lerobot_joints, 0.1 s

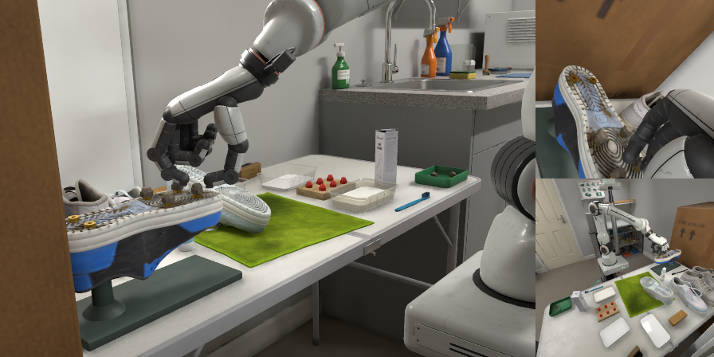R joints -39 -11 123 -4 29 -12, 452 349 864, 8 8 -99, 76 64 11, 8, tips 24 45 155, 25 88 156, 9 62 105, -14 57 93, -30 56 84. Torso joints 282. Base. Camera -164 844 1072, 66 -71 -24, -73 -68 -3
{"j1.pos": -38.6, "j2.pos": -11.5, "j3.pos": 123.5, "j4.pos": -3.6, "j5.pos": 28.5, "j6.pos": -11.6, "grip.pos": 6, "thumb_x.pos": 24.4, "thumb_y.pos": 45.4, "thumb_z.pos": 154.9, "index_x.pos": 24.9, "index_y.pos": 88.1, "index_z.pos": 156.4, "middle_x.pos": 9.3, "middle_y.pos": 62.1, "middle_z.pos": 105.0, "ring_x.pos": -13.6, "ring_y.pos": 57.0, "ring_z.pos": 93.4, "little_x.pos": -29.9, "little_y.pos": 55.6, "little_z.pos": 84.2, "t1.pos": 282.1, "forward.pos": 0.0, "left.pos": 0.0, "turn_left.pos": 0.0}

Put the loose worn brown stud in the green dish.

{"j1.pos": -42.2, "j2.pos": -12.0, "j3.pos": 123.9, "j4.pos": -22.1, "j5.pos": 29.5, "j6.pos": 12.3, "grip.pos": 6, "thumb_x.pos": 24.4, "thumb_y.pos": 45.5, "thumb_z.pos": 154.9, "index_x.pos": 24.8, "index_y.pos": 88.5, "index_z.pos": 157.2, "middle_x.pos": 9.3, "middle_y.pos": 62.3, "middle_z.pos": 105.3, "ring_x.pos": -13.7, "ring_y.pos": 57.7, "ring_z.pos": 93.0, "little_x.pos": -30.3, "little_y.pos": 55.8, "little_z.pos": 83.8, "t1.pos": 282.1, "forward.pos": 0.0, "left.pos": 0.1, "turn_left.pos": 0.0}
